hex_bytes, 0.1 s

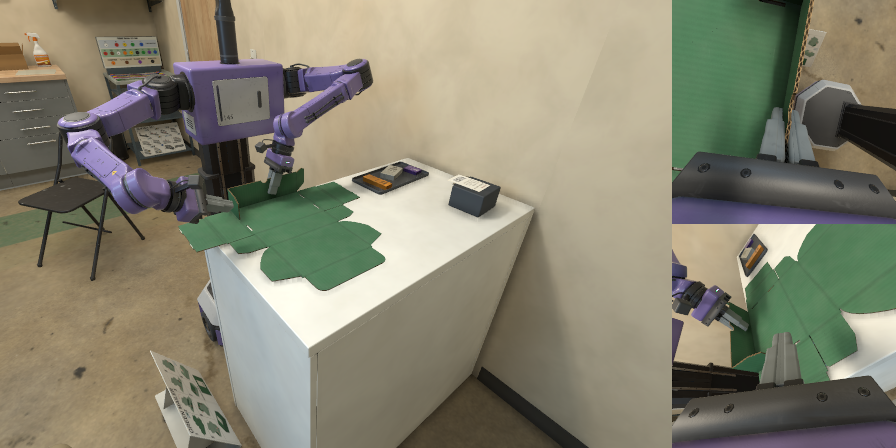R -258 426 761, 64 47 61, 35 52 -78, 0. L -191 502 1020, -28 94 -22, -62 0 78, 7. Base. Camera 1442, 2 52 85, 100 -4 0

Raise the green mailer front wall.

82385F7DA8558489C3FF680A8037B980184D802FF8800800800
